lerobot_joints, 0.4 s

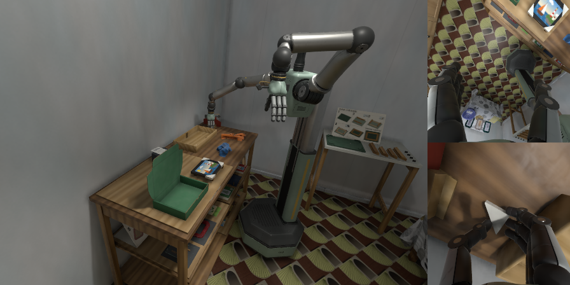R joints 73 53 -114 47 -53 13 -6, 530 -597 39, 2 -6 -100, -15 99 -6, 22, tips 0 -21 145, 23 21 147, 0 19 147, -23 18 146. L joints 9 139 1 117 -73 48 -149, 367 445 523, 0 0 -100, 0 -100 0, 126, tips 0 76 145, 23 -74 147, 0 -74 147, -23 -74 147. Torso joints 860. Base. Camera 752 1331 798, -13 -89 -43, -99 11 6
{"right_j1.pos": 73.3, "right_j2.pos": 52.7, "right_j3.pos": -114.1, "right_j4.pos": 47.2, "right_j5.pos": -53.4, "right_j6.pos": 13.0, "right_j7.pos": -6.3, "right_grip.pos": 17, "right_thumb_x.pos": 0.0, "right_thumb_y.pos": -20.7, "right_thumb_z.pos": 144.6, "right_index_x.pos": 23.0, "right_index_y.pos": 20.9, "right_index_z.pos": 146.9, "right_middle_x.pos": 0.0, "right_middle_y.pos": 18.8, "right_middle_z.pos": 146.9, "right_ring_x.pos": -23.0, "right_ring_y.pos": 17.6, "right_ring_z.pos": 146.0, "left_j1.pos": 8.7, "left_j2.pos": 139.1, "left_j3.pos": 0.9, "left_j4.pos": 116.7, "left_j5.pos": -73.4, "left_j6.pos": 47.8, "left_j7.pos": -149.5, "left_grip.pos": 100, "left_thumb_x.pos": 0.0, "left_thumb_y.pos": 75.7, "left_thumb_z.pos": 144.9, "left_index_x.pos": 23.0, "left_index_y.pos": -74.1, "left_index_z.pos": 146.5, "left_middle_x.pos": 0.0, "left_middle_y.pos": -74.1, "left_middle_z.pos": 146.5, "left_ring_x.pos": -23.0, "left_ring_y.pos": -74.1, "left_ring_z.pos": 146.5, "t1.pos": 860.0, "forward.pos": 0.0, "left.pos": 0.0, "turn_left.pos": 0.0}

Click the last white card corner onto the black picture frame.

{"right_j1.pos": 77.1, "right_j2.pos": 55.7, "right_j3.pos": -113.4, "right_j4.pos": 51.9, "right_j5.pos": -56.9, "right_j6.pos": 10.9, "right_j7.pos": -6.5, "right_grip.pos": 15, "right_thumb_x.pos": 0.0, "right_thumb_y.pos": -18.9, "right_thumb_z.pos": 143.8, "right_index_x.pos": 23.0, "right_index_y.pos": 19.9, "right_index_z.pos": 146.6, "right_middle_x.pos": 0.0, "right_middle_y.pos": 16.5, "right_middle_z.pos": 147.0, "right_ring_x.pos": -23.0, "right_ring_y.pos": 17.7, "right_ring_z.pos": 146.0, "left_j1.pos": 8.6, "left_j2.pos": 139.1, "left_j3.pos": 1.0, "left_j4.pos": 116.6, "left_j5.pos": -73.4, "left_j6.pos": 47.8, "left_j7.pos": -149.5, "left_grip.pos": 100, "left_thumb_x.pos": 0.0, "left_thumb_y.pos": 75.7, "left_thumb_z.pos": 144.9, "left_index_x.pos": 23.0, "left_index_y.pos": -74.1, "left_index_z.pos": 146.5, "left_middle_x.pos": 0.0, "left_middle_y.pos": -74.1, "left_middle_z.pos": 146.5, "left_ring_x.pos": -23.0, "left_ring_y.pos": -74.1, "left_ring_z.pos": 146.5, "t1.pos": 859.9, "forward.pos": -0.1, "left.pos": 0.0, "turn_left.pos": 0.0}
